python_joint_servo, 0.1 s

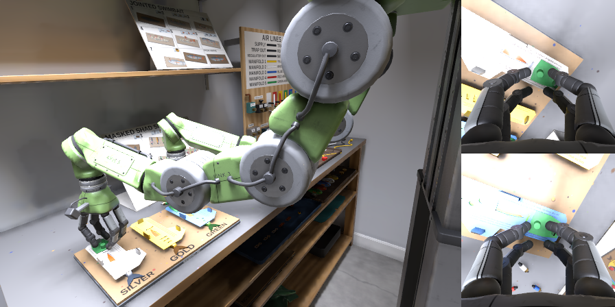R joints -20 23 29 58 126 140 136, 573 -20 44, 0 0 -100, 99 17 0, 22, tips 18 -18 147, 18 20 146, -18 17 146, -18 -17 147. L joints 3 24 37 43 48 -132 -119, 620 228 45, 0 0 -100, 96 27 0, 26, tips 18 23 146, 18 -19 146, -18 -17 146, -18 17 146. Torso joints 672. Base. Camera 31 554 439, 49 -82 -29, -87 -49 -6
right.servo_j([-0.347, 0.403, 0.504, 1.005, 2.192, 2.451, 2.372])
right.gripper.move(0.022)
right.move_thumb(0.018, -0.018, 0.147)
right.move_index(0.018, 0.020, 0.146)
right.move_middle(-0.018, 0.017, 0.146)
right.move_ring(-0.018, -0.017, 0.147)
left.servo_j([0.055, 0.426, 0.643, 0.755, 0.840, -2.301, -2.082])
left.gripper.move(0.026)
left.move_thumb(0.018, 0.023, 0.146)
left.move_index(0.018, -0.019, 0.146)
left.move_middle(-0.018, -0.017, 0.146)
left.move_ring(-0.018, 0.017, 0.146)
torso.move(0.672)
base.move(0.000, 0.000, 0.000)

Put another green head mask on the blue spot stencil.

right.servo_j([-0.341, 0.391, 0.567, 0.988, 2.138, 2.522, 2.285])
right.gripper.move(0.025)
right.move_index(0.018, 0.022, 0.147)
right.move_middle(-0.018, 0.018, 0.147)
right.move_ring(-0.018, -0.018, 0.147)
left.servo_j([0.050, 0.412, 0.705, 0.741, 0.882, -2.362, -2.018])
left.gripper.move(0.016)
left.move_thumb(0.018, 0.016, 0.144)
left.move_index(0.018, -0.010, 0.143)
left.move_middle(-0.018, -0.008, 0.143)
left.move_ring(-0.018, 0.008, 0.143)
